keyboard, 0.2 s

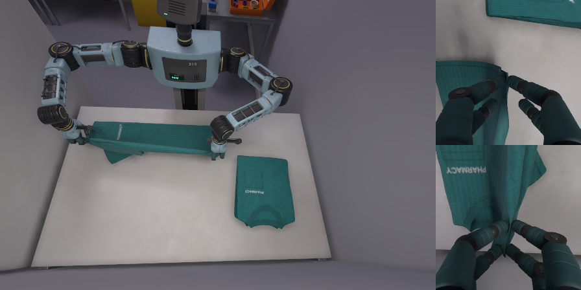R -540 916 448, 0 100 7, 2 7 -100, 1, tips 19 -6 130, 19 11 131, -19 2 130, -19 -14 130. L 75 873 383, 0 100 0, 2 0 -100, 0, tips 19 5 129, 19 -11 130, -19 -23 131, -19 22 131. Base. Camera 1056, 8 90 43, 100 -9 0

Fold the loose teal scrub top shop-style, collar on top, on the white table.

R> d1 f11 s15 x1 L> f20 s20 k2
